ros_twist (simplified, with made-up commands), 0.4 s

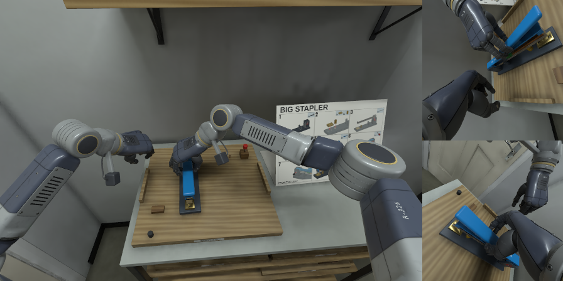R 509 125 127, 13 4 -99, -24 97 1, 28, tips 15 26 124, 24 69 126, 6 69 125, -10 43 56, -22 42 51. L 520 279 153, 32 27 -91, -64 77 0, 11, tips 15 -29 124, 15 -65 125, 6 -44 74, -10 -40 66, -22 -39 60. Base. Camera 118 10 609, 75 7 -66, 10 -100 0

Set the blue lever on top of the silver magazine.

right_twist: {linear: {x: 0.000, y: 0.005, z: -0.008}, angular: {x: 0.00, y: 0.00, z: 0.00}}
right_gripper: {position: 0.014}
right_thumb: {thumb_x: 0.000, thumb_y: 0.000, thumb_z: 0.000}
right_index: {index_x: 0.000, index_y: 0.000, index_z: 0.000}
right_middle: {middle_x: 0.000, middle_y: 0.000, middle_z: 0.000}
right_ring: {ring_x: 0.000, ring_y: 0.000, ring_z: 0.000}
right_little: {little_x: 0.000, little_y: 0.000, little_z: 0.000}
left_twist: {linear: {x: 0.000, y: 0.000, z: 0.000}, angular: {x: 0.00, y: 0.00, z: 0.00}}
left_gripper: {position: 0.011}
left_thumb: {thumb_x: 0.000, thumb_y: 0.000, thumb_z: 0.000}
left_index: {index_x: 0.000, index_y: 0.000, index_z: 0.000}
left_middle: {middle_x: 0.000, middle_y: 0.000, middle_z: 0.000}
left_ring: {ring_x: 0.000, ring_y: 0.000, ring_z: 0.000}
left_little: {little_x: 0.000, little_y: 0.000, little_z: 0.000}
cmd_vel: {linear: {x: 0.000, y: 0.000}, angular: {z: 0.000}}
